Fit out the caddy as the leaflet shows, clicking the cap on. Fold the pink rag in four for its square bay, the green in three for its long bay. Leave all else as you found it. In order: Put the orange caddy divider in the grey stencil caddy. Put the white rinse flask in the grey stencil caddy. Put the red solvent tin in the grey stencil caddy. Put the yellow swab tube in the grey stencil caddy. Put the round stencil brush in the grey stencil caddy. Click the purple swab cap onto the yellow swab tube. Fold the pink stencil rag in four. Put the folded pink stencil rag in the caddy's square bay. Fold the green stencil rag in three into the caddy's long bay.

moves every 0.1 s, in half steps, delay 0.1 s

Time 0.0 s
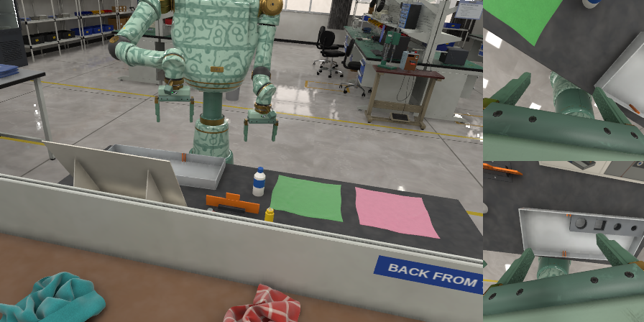C527 R448612557500600500401500484110e390555599 L533639586500600500401500484110e534586658

hold
R500498500 L500498500
Re497504497 Le496510501
Re496510494 Le492516499
R499502502 L499500502
L499500502
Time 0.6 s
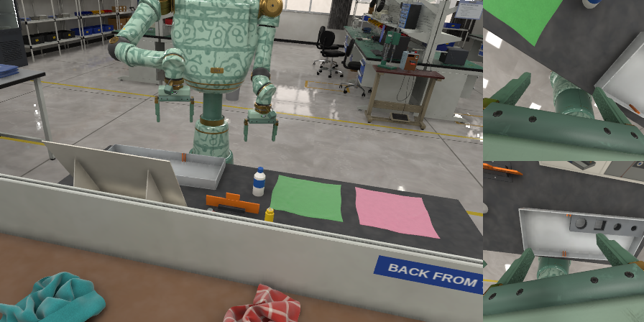C527 R448612557500600500401500484110e390556598 L533639586500600500401500484110e533588658

hold
hold
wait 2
L499498497500502500500
L496492486496508501500
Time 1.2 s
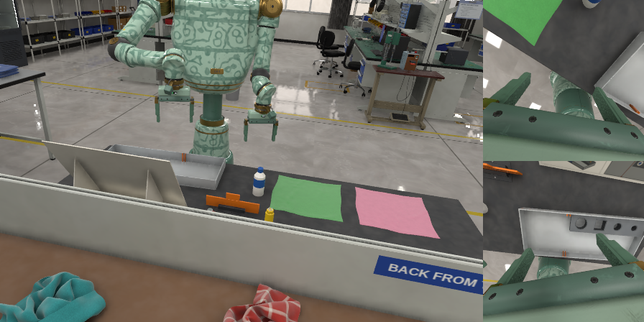C527 R448612556500600500401500484110e390557598 L533639586500600500401500484110e533588657

L490484467491520501500e520502484
L484474450485532501500e540498472
R500498500 L478468437480546502500e556490462
L473464433480556502500e572480453
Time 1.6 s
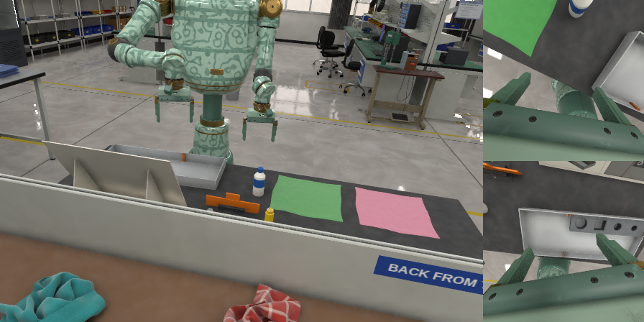C527 R448612557500600500401500484110e390557598 L531636580500600494400500498110e538588654

L476468441484564498500e584472447
L487474453487568495500e593462446
L502486469491570495500e598450450
L526498486498566493500e603440455
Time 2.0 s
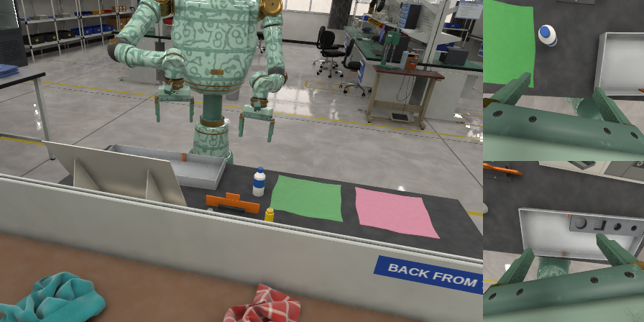C527 R448612556500600500401500484110e390557598 L526629566496598483413505549110e559580640

L554508502505558491500e602430462
L578514514510548491500e599426471
L596516523513538492500e591424483
L605514528515528495500e579428492
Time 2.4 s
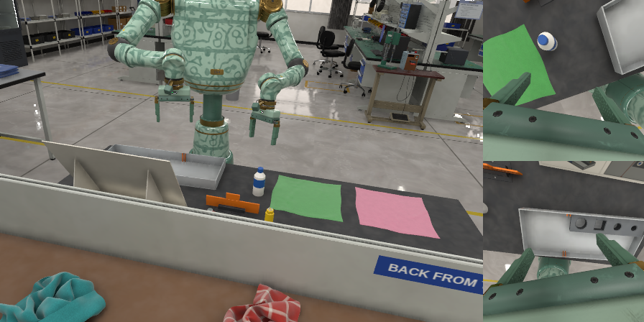C527 R448612556500600500401500484110e390557598 L536631566496599487437507577110e575568635

L604508530513518494500e568434500
L594504529510512495500e554444504
L574502524510506497500e539456505
L551500518506502500500e526472505
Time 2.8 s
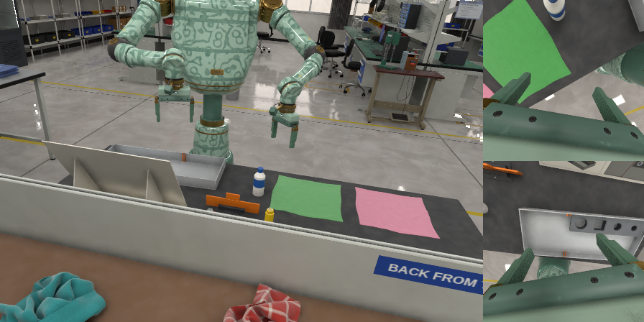C527 R448612557500600500401500484110e390557598 L559633573500600498450502587110e592553635

L526498509e513486505
hold
hold
L497500501
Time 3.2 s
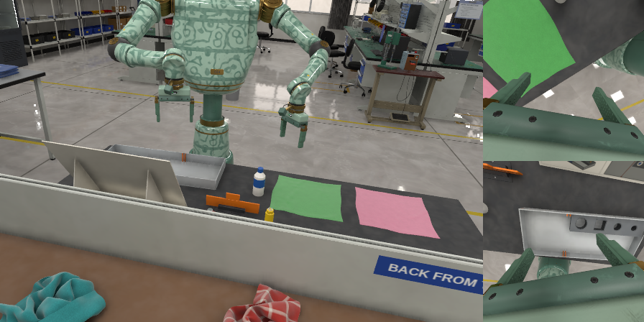C527 R448612556500600500401500484110e390557598 L565633574500600500451500587110e593551635

hold
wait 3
L500498500
Re497504497 Le504504499
hold
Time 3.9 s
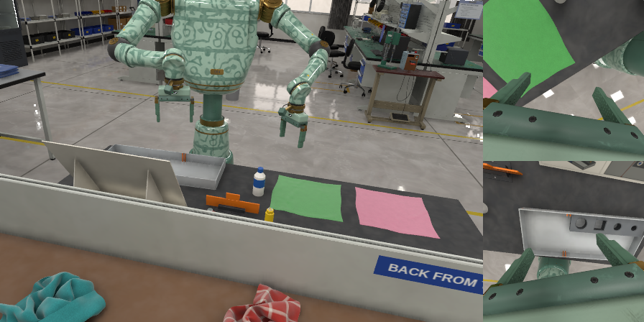C527 R448612557500600500401500484110e390557598 L564633574500600500451500587110e593551635

R499498502e496510494 Le506508500
Re496510494 Le509510499
Re496514492 Le508514501
Re496512492 Le508512501
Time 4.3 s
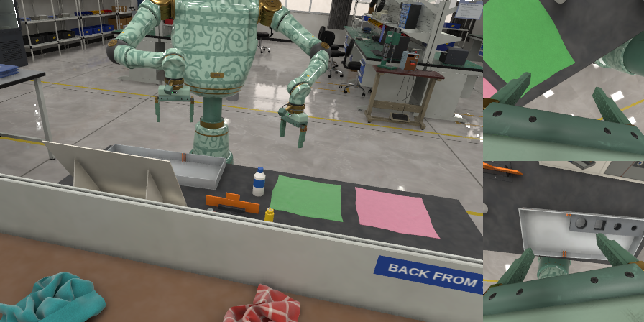C527 R448612557500600500401500484110e389559597 L564633574500600500451500587110e595553635

R500498500e495512490 L499498502e509514499
Re495514490 Le511516500
Re494514487 Le511518500
Re494514487 Le511518500
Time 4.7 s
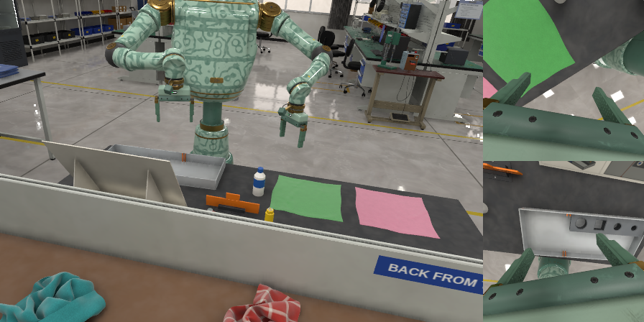C527 R448611557500600500401500484110e388562595 L564633575500600500451500587110e597556636

Re495516485 L500498500e511520498
Re495516485 Le511522498
Re495516485 Le511522498
R497498501e495516485 L499498502e511522498
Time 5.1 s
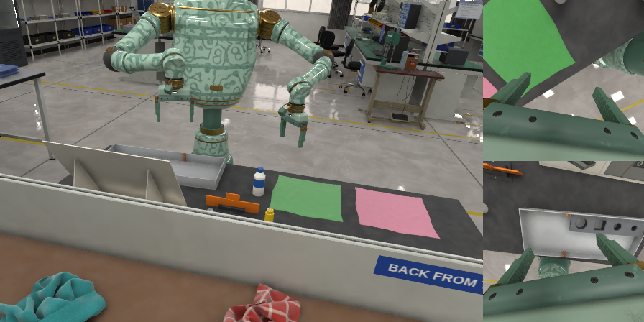C527 R448611557500600500401500484110e387565592 L564633574500600500451500587110e599560636

Re495516483 Le511522498
Re495514483 Le510524497
Re497512484 Le510524497
Re497512484 Le510522495
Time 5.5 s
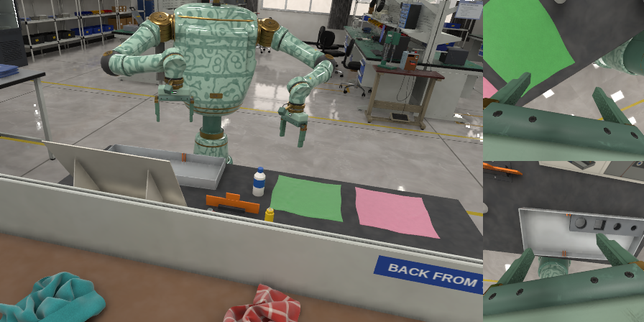C527 R448611557500600500401500484110e385568589 L564633575500600500451500587110e602565635

Re497512484 Le508522494
Re497512484 Le508522494
Re497510484 Le508522494
Re497510484 Le508522494
